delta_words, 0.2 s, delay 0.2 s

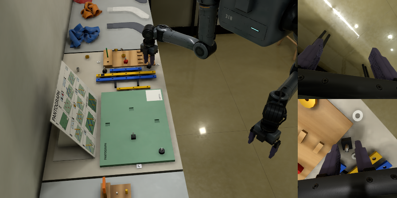R -3 1177 1624, 0 100 0, 84 0 -54, 32. L 473 1092 888, 0 100 0, 65 0 -76, 94. Base. Camera 1220, 0 67 74, 100 0 0

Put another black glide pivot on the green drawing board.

R left 1 down 22 tipaway 0 L right 0 B500500500
